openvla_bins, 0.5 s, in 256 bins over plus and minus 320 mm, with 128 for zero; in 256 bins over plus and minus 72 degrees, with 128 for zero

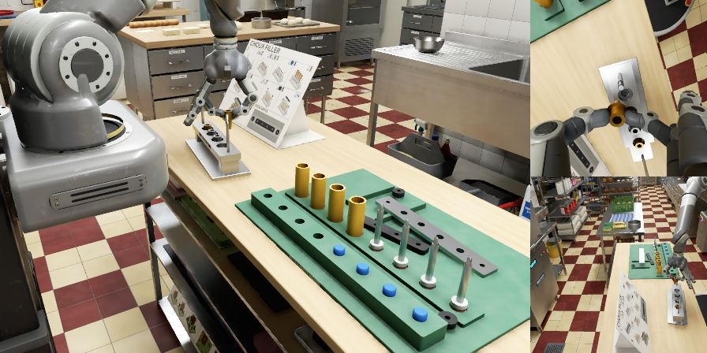R -100 -162 1211, 0 91 42, -100 2 -6, 17, tips 0 -23 158, 30 103 174, 0 17 160, -30 99 175. Base. Camera 1375, 0 -90 -44

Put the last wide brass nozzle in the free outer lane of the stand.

121 142 135 128 127 127 4 128 128 128 128 128 128 128 128 128 128 128 128 128 128 128
